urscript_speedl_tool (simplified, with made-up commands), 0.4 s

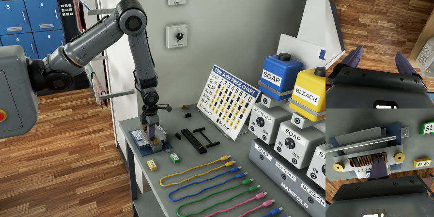R -61 729 990, 0 100 0, 40 0 -92, 1. L -870 752 1265, 0 100 0, -93 0 -37, 94. Base. Camera 786, 0 51 86, 100 1 0

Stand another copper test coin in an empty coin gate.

right: speedl(in_tool([0.000, 0.000, 0.001, 0.00, 0.00, 0.00]), a=5)
right: rq_move(213)
left: speedl(in_tool([0.000, 0.000, 0.000, 0.00, 0.00, 0.00]), a=5)
left: rq_move(0)
set_base([0.000, 0.000, 0.000])
